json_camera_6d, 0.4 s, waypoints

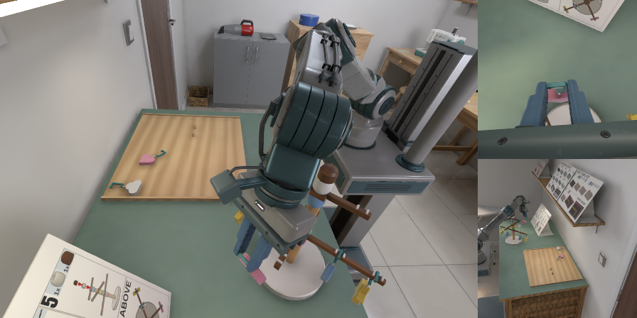R 14 147 363, -29 85 45, -59 -53 61, 22. Base. Camera 597, 8 -76 -64
{"arm": {"position": [0.014, 0.147, 0.363], "rotation": [-0.755, 0.087, -0.650, -0.588, -0.527, 0.613], "gripper": 0.022}, "base": [0.000, 0.000, 0.000]}

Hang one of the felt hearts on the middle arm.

{"arm": {"position": [0.052, 0.173, 0.373], "rotation": [-0.534, 0.207, -0.820, -0.800, -0.438, 0.410], "gripper": 0.000}, "base": [0.000, 0.000, 0.000]}
